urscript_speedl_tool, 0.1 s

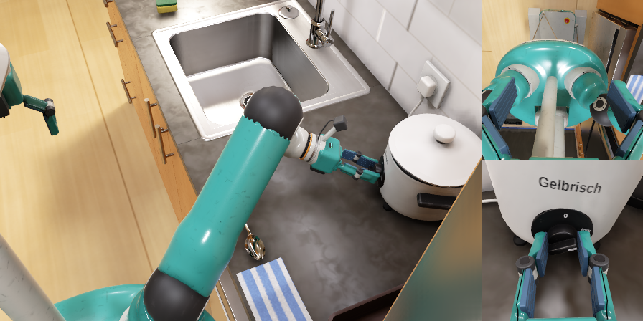R 288 853 669, 94 30 -19, -14 -17 -98, 32. L -347 562 501, 0 100 0, 93 0 38, 96. Camera 906, 0 77 63, 100 0 0

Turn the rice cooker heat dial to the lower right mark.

speedl(in_tool([0.001, 0.005, -0.001, 0.40, 0.00, 1.24]), a=5) # right
rq_move(200) # right
speedl(in_tool([0.000, 0.000, 0.000, 0.00, 0.00, 0.00]), a=5) # left
rq_move(0) # left
